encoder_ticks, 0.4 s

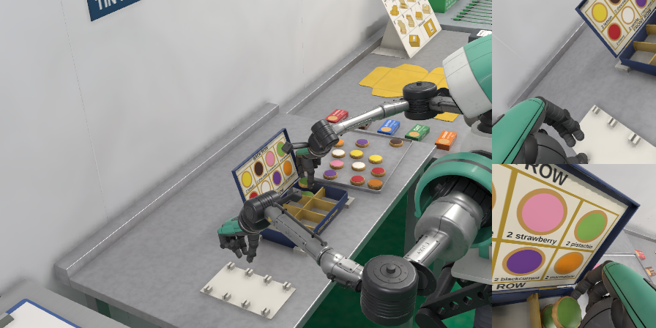R joints 85 25 -85 92 -136 100 -77, 560 -81 68, 0 0 -100, 77 -64 0, 25, tips 16 18 124, 15 73 125, 6 44 67, -10 41 59, -21 41 54. L joints 38 87 -28 112 88 -57 2, 486 359 130, 0 -1 -100, -93 36 0, 14, tips 15 -32 124, 23 -62 126, 7 -61 125, -10 -40 66, -21 -39 59. Torso joints 255. Base. Camera -230 1365 1089, 49 -71 -50, -84 -53 -7
3021,2331,1080,3100,503,3191,1171,25,16,18,124,15,73,125,6,44,67,-10,41,59,-21,41,54,2477,3039,1728,3317,3047,1404,2074,14,15,-32,124,23,-62,126,7,-61,125,-10,-40,66,-21,-39,59,255,0,0,2048

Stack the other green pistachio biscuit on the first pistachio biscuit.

3019,2332,1079,3100,500,3187,1172,11,15,24,123,15,68,124,6,44,67,-10,41,60,-21,41,54,2477,3039,1728,3316,3047,1404,2074,14,15,-32,124,23,-61,126,7,-62,125,-10,-40,66,-21,-39,59,255,0,0,2048
